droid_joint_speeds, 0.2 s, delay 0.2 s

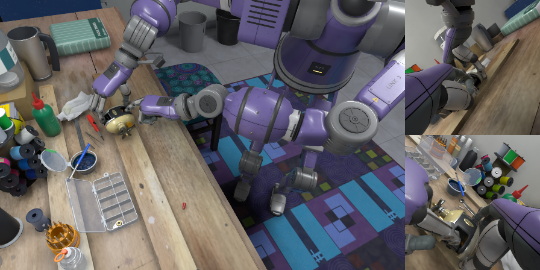R joints -41 62 69 125 51 -53 45, 378 -511 34, 7 -5 -100, 90 -44 9, 56, tips 15 13 124, 25 89 126, 6 78 125, -10 43 56. L joints 104 -22 -93 71 45 -30 24, 378 -412 23, 11 -39 -91, -10 91 -41, 0, tips 33 -78 94, 29 -111 121, 6 -40 64, -10 -38 59. Torso joints 265. Camera 821 -125 579, -63 -18 -75, -34 94 6

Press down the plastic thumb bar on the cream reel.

[0.00, 0.00, 0.00, 0.00, 0.00, 0.00, 0.00, 0.57, 0.000, 0.000, 0.000, 0.000, 0.000, 0.000, 0.000, 0.000, 0.000, 0.000, 0.000, 0.000, -0.01, 0.00, 0.00, 0.00, -0.01, 0.00, 0.01, 1.00, 0.000, 0.000, 0.000, 0.000, 0.000, 0.000, 0.000, 0.000, 0.000, 0.000, 0.000, 0.000, 0.000]
